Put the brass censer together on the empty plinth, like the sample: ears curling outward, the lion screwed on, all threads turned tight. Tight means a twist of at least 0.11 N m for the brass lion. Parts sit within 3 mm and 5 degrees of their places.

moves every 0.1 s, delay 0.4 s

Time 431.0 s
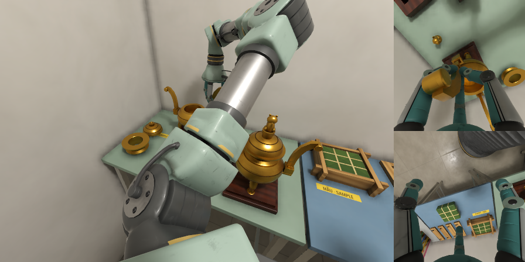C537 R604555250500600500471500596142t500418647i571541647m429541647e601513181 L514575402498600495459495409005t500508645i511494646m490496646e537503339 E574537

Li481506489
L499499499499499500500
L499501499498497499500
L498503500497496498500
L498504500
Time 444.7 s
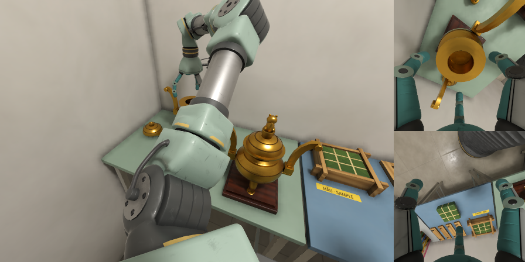C537 R604556250500600500471500596142t500418647i571541647m429541647e601513181 L492569413500600500564500423118t500567647i558466647m442466647e521504349 E574537

L421511509500475500500t500492500i490506500m510506500
L426523508500476500500t500491500i490506500m510506500
L433537507500477500500t500491500i501499500m510506500
L449553505500481501500t500492500m511506500e465537519
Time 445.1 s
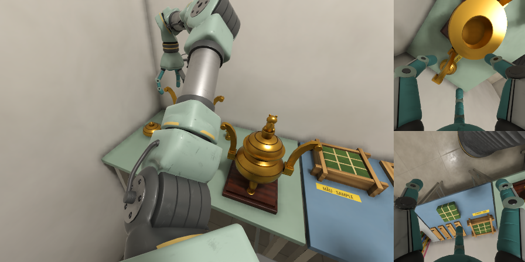C537 R604556250500600500471500596142t500418647i571541647m429541647e601513181 L471567416500600500579500439096t500561647i547473647m453473647e507503354 E574537

L465565504500484501500t500489500m510505500e480540517
L481568501501488501500t500488500m505503500e494535514
L491563499501490500500t500488500m503502500
L497548498501493500500t500497499i496503500m504503499
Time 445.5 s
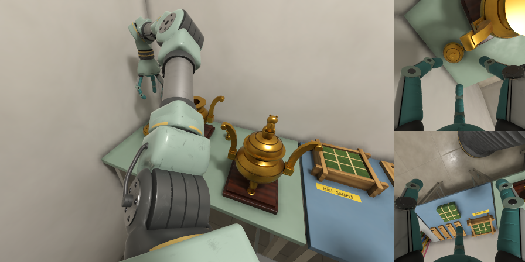C537 R605556250500600500471500596142t500418647i571541647m429541647e601513181 L447575419501600499593499463075t500550647i540477647m465480647e488511361 E574537

L499532498t500490497i481511497m516509494
L499516499t500495500i494503500m501500500
L499506499i492504500m496498501
Li497502501
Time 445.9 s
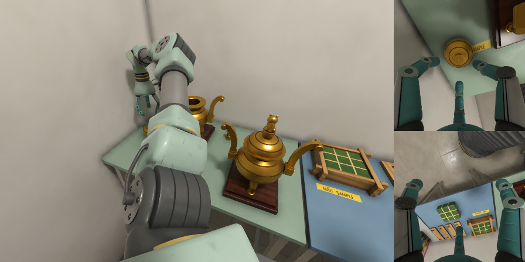C537 R605556250500600500471500596142t500418647i571541647m429541647e601513181 L440597420500600499597499477063t500536647i543475647m472484647e483523366 E574537

Lm496498501
Li496503500
Li497502500
L500502498
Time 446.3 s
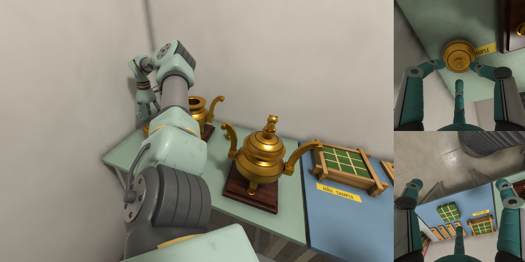C537 R605556250500600500471500596142t500418647i571541647m429541647e601513181 L440604420500600500598500479048t500531647i532481646m476486646e483527367 E574537

L500507498
L500514498
L499519499
L499520499
L499516499
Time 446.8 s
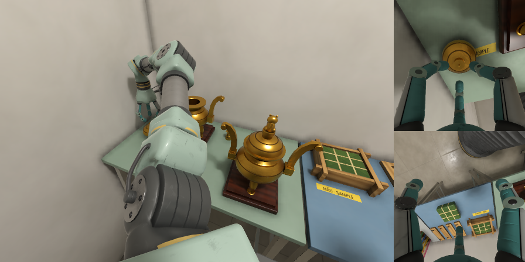C537 R605556250500600500471500596142t500418647i571541647m429541647e601513181 L440604420500600500598500479046t500531647i528484647m473485646e483527367 E574537

L499509499
hold
hold
hold
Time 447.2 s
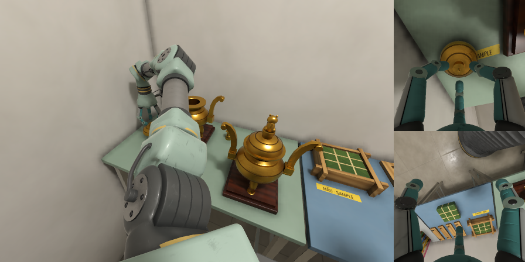C537 R605556250500600500471500596142t500418647i571541647m429541647e601513181 L440610420500600500598500479046t500531647i527485647m473485646e483531368 E574537

Lt500495500i496502500m503502500
Lt500488500i490506500m510506500
Lt500488500i490506500m510506500
Lt500495500
Lt500492497i490505496m509505496
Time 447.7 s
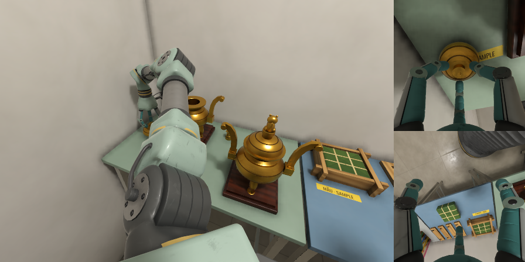C537 R605556250500600500471500596142t500418647i571541647m429541647e601513181 L440613420500600500598500479046t500531647i527485647m473485646e483532369 E574537

Lt500484492i481510489m518510489
L500497499t500478488i474515483m525514483
L500490498t500479488i475515483m525514483
L500480498t500478487i473516481m526516481
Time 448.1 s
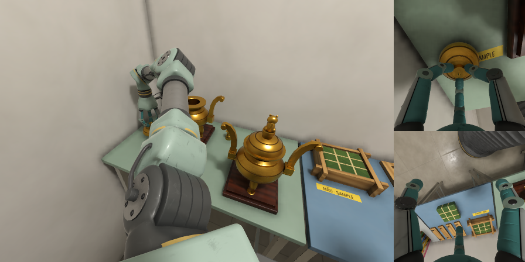C537 R605556250500600500471500596142t500418647i571541647m429541647e601513181 L440613420500600500598500479025t500520647i518490647m482490647e483532368 E574537

L501461497t500478487i472516480m527516480
L502444495t500477487i472517479m528517480e505471491
L505429491i471517478m528517479e509461487
L509422485500499501500e512455484
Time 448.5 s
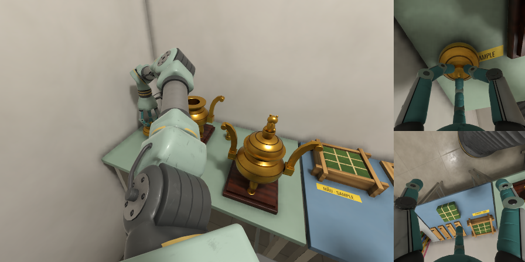C537 R605556250500600500471500596142t500418647i571541647m429541647e601513181 L440613420500600500598499479021t500518646i516491646m484491646e483532368 E574537

L513421479
L519422475t500477486
L526427470500502500500
L533431468500504500500
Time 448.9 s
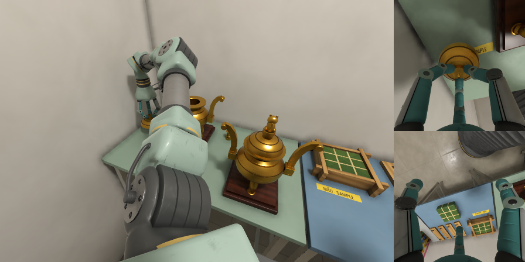C537 R605556250500600500471500596142t500418647i571541647m429541647e601513181 L441598419500600500598500479021t500517645i516491646m484490645e485523366 E574537

L542437467500508500500e538458466
L551444470500511500500t500476486i470518477m529518478e540463465
L561455479500514500500e542472467
L569468491499516500500e541484474
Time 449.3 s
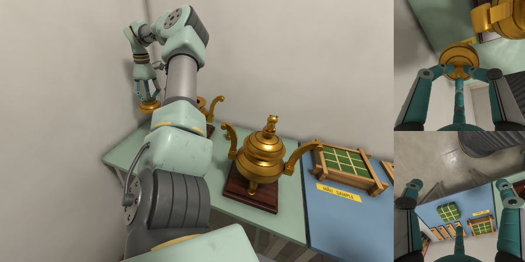C537 R605556250500600500471500596142t500418647i571541647m429541647e601513181 L447572412499600500598501480021t500517645i516491645m484491645e492507358 E574537

L573486507499516500500e536499486
L571502520499516499500e529511498
L560518526500513499500e523520508
L546528526500510499500e518524513
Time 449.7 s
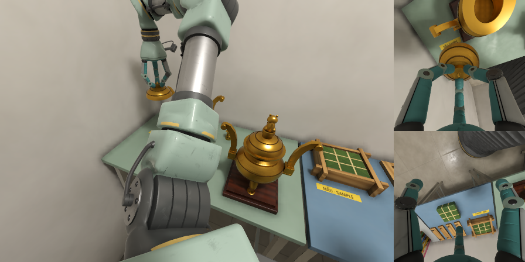C537 R605555250500600500471500596142t500418647i571541647m429541647e601513181 L463554403499600501595501469020t500517645i516491645m484491645e506494347 E574537

L528529518501506499500e513521512
L514523509e509516509
L504513502e505509505
hold
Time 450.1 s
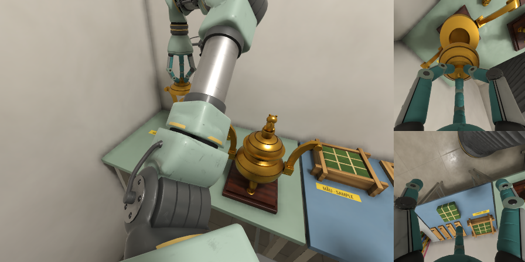C537 R604556250500600500471500596142t500418647i571541647m429541647e601513181 L486552408499600500588501452020t500517645i516491645m484491645e517495344 E574537

L499499498500500500500
hold
hold
hold
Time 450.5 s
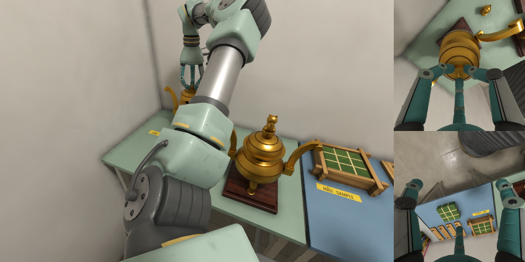C537 R604556250500600500471500596142t500418647i571541647m429541647e601513181 L494561412500600500585500448020t500517645i516491645m484491645e520501347 E574537

L500499498
L500500498
L500502498
L499503498
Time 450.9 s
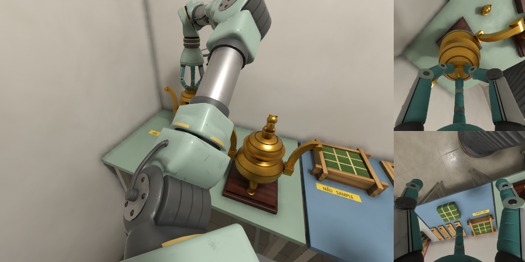C537 R604556250500600500471500596142t500418647i571541647m429541647e601513181 L494562413500600500585500448020t500517645i516491645m484491645e521501347 E574537

L499504498
L499504498
L499503499
L499503499
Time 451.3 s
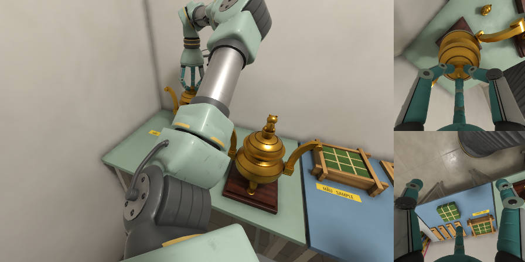C537 R604556250500600500471500596142t500418647i571541647m429541647e601513181 L494563413500600500585500448020t500517645i516491645m484491645e521502347 E574537

L499503499
L499504498
L500504498
L500506499499500500500
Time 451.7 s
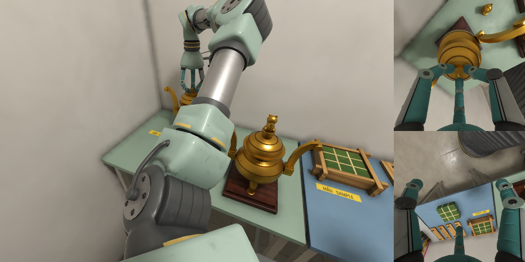C537 R604556250500600500471500596142t500418647i571541647m429541647e601513181 L494565412500600500585500447020t500517645i516491645m484491645e522503348 E574537

L499503499
hold
hold
hold
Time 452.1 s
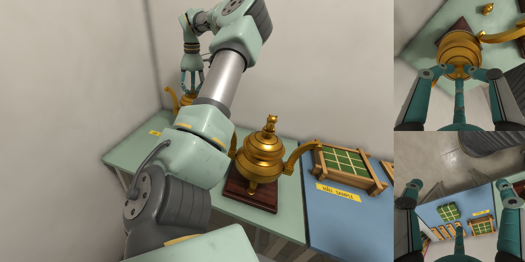C537 R604556250500600500471500596142t500418647i571541647m429541647e601513181 L494566413500600500585500448020t500517645i516491645m484491645e522504348 E574537

Lt500482490i477515484m523515484
Lt500494497i491506496m509505496
L499500499t500501500i501500500m499500500
L499498498t500502500i501499500m498499500
L499491498500500499500t500503500i502498500m498498500
L500480496t500503500i503498500m497498500
L507464487t500509500i509495500m492495500
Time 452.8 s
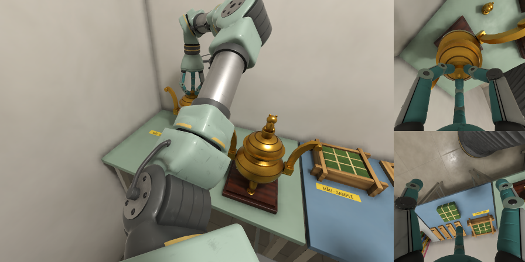C537 R604556250500600500471500596142t500418647i571541647m429541647e601513182 L494567413500600500585500447021t500518645i516491645m484491645e522504349 E574537

L516454475t500509501i508496501m493496501
L527459460e524472461
L533472451e534477455
L530486456
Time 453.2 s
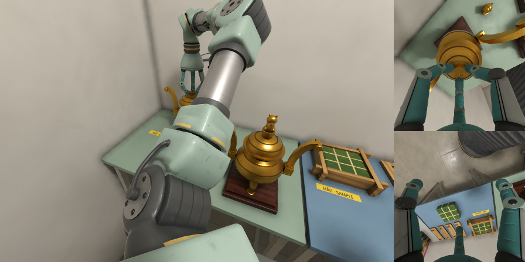C537 R604556250500600500471500596142t500418647i571541647m429541647e601513181 L494565412500600499585499447028t500522646i519489646m481489646e521503348 E574537

L522494467500500500500
L511498482
L504499492
hold
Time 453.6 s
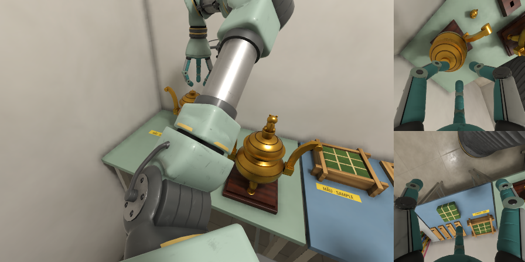C537 R604556250500600500471500596142t500418647i571541647m429541647e601513181 L501553402500600500585500447044t500530647i526485647m474485647e528494337 E574537

hold
hold
hold
hold
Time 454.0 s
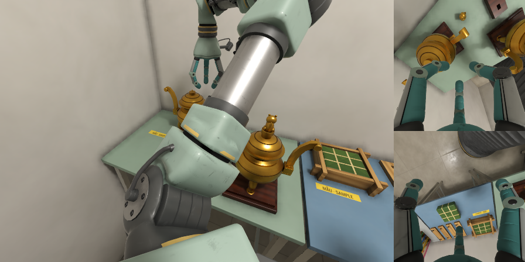C537 R604556250500600500471500596142t500418647i571541647m429541647e600513182 L507552394500600500585500447045t500530647i526485647m474485647e534492330 E574537

B500500499
B497503493
B493508480
B487514464
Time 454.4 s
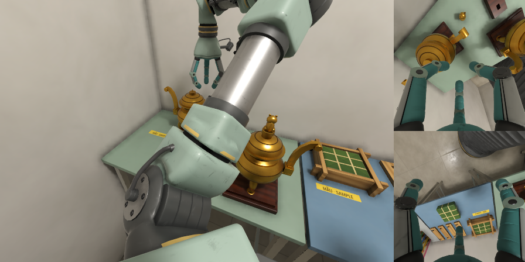C537 R604556250500600500471500596142t500418647i571541647m429541647e601513181 L507552394500600500585500447045t500530647i526485647m474485647e534492330 E574537

B482519450
B478524438
B476527429
B474530424
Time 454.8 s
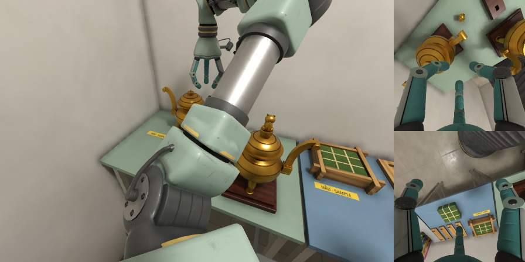C537 R604556250499600500471500596142t500418647i571541647m429541647e600513182 L507552394500600500585500447045t500530647i526485647m474485647e533492330 E574537

B473531422
B474531422
B475528426
B478525433
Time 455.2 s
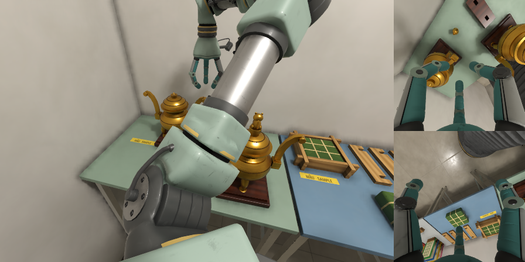C537 R604555250500600500471500596142t500418647i571541647m429541647e597513180 L507552394501600500585500448045t500530647i526485647m474485647e535492330 E574537

B481521444
B485517457
B489511471
B495505486
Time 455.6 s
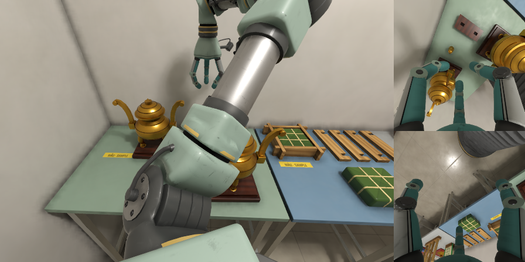C537 R604555250500600500471500596142t500418647i571541647m429541647e601513181 L507552394500600500585499447045t500530647i526485647m474485647e535493330 E574537

hold
hold
hold
hold
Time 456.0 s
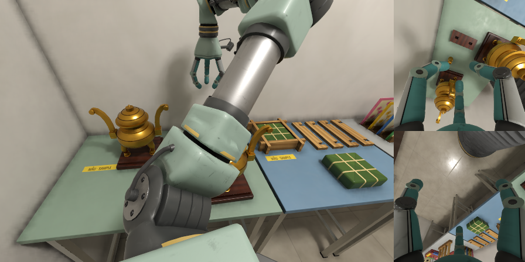C537 R605556250500600500471500596142t500418647i571541647m429541647e601513181 L508552394500600500585500447045t500530647i526485647m474485647e535493329 E574537

hold
hold
hold
hold
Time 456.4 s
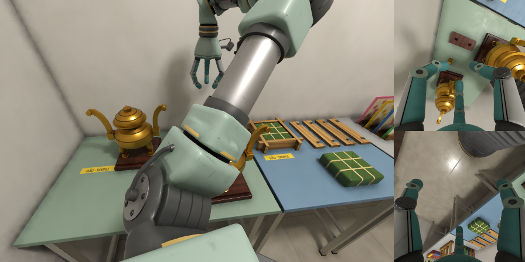C537 R604556250500600500471500596142t500418647i571541647m429541647e600513181 L507552394500600500585500447045t500530647i526485647m474485647e534492330 E574537

L495505498500503500500t500503500i502499500m498499500
L489515499500506500500
L478532500499513501500t500502500m498499500
L469548500498519501500
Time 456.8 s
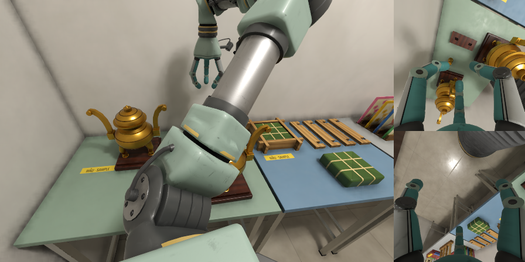C537 R604555250500600500471500596142t500418647i571541647m429541647e601513181 L507552394501600500585499448045t500530647i526485647m474485647e534492330 E574537

L462562500498525501500
L457570500498528501500e496532533
L456574500498530501500e492535536
L456574499497530501500e487537537
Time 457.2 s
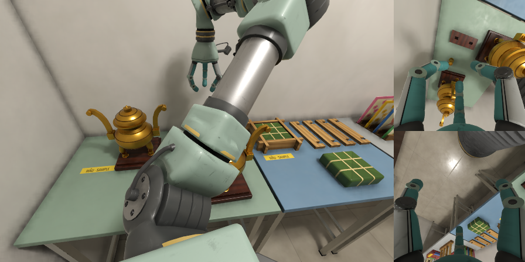C537 R604556250500600500471500596142t500418647i571541647m429541647e600513182 L505555394500600500583500444049t500533647i528484647m472484647e534494332 E574537

L460569499497527501500e486538535
L465561499498524501500e486536531
L475547499499518501500e490529522
L484532499499512500500
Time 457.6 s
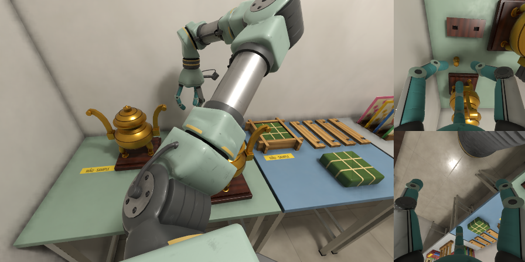C537 R604556250500600500471500596142t500418647i571541647m429541647e601513181 L491578395499600497561498421050t500533647i528484647m472484647e533504342 E574537

R499499498 L492516499500506500500
hold
L499500499
hold
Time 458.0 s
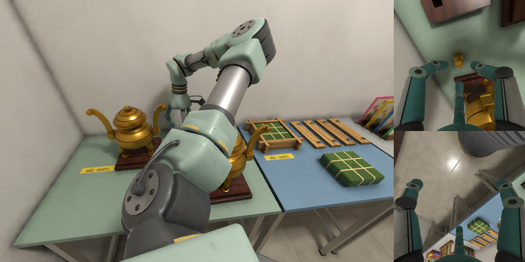C537 R604555250500600500471500596142t500418647i571541647m429541647e601513181 L479600395497600494537496407050t500533647i528484647m472484647e528516352 E574537

hold
L500506499
L500514499
L500526499
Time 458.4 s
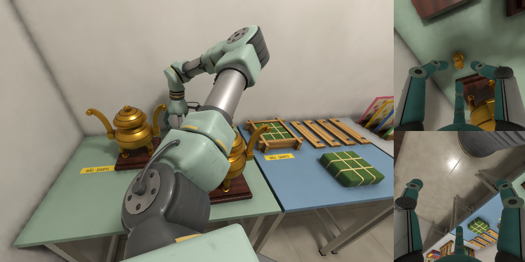C537 R604555250500600500471500596142t500418647i571541647m429541647e601512181 L477605395496600494531496405050t500533647i528484647m472484647e527518354 E574537

L499533498
L498535498
L498532498500500500500
L498523498
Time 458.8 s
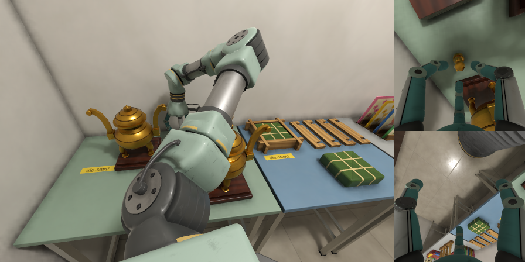C537 R604555250500600500471500596142t500418647i571541647m429541647e601513181 L478608395496600494532496405050t500533647i528484647m472484647e527519355 E574537

L499515498
hold
L500502498
hold
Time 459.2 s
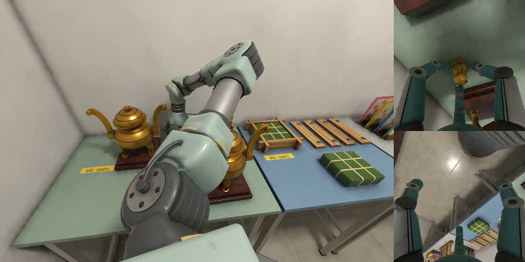C537 R604555250500600500471500596142t500418647i571541647m429541647e601512181 L477618395496600494532496405050t500533647i528484647m472484647e527526358 E574537

hold
hold
Lt500496500i496502500m504502500
Lt500488500i489506500m511506500
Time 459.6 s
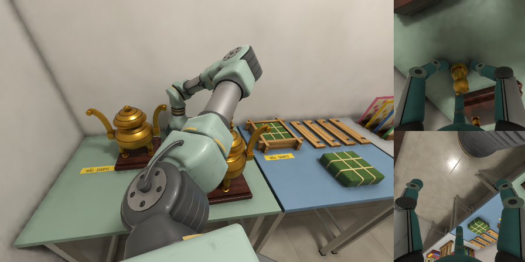C537 R604555250500600500471500596142t500418647i571541647m429541647e601513181 L477622394496600494532496405050t500533647i528484647m472484647e526529359 E574537

Lt500488500m510506500
Lt500495499i494504498m506504498
Lt500498500i497502500m503502500
Lt500495498i494503497m506504497
Lt500489496i488507495m513507494
Lt500484493i481510490m519511489
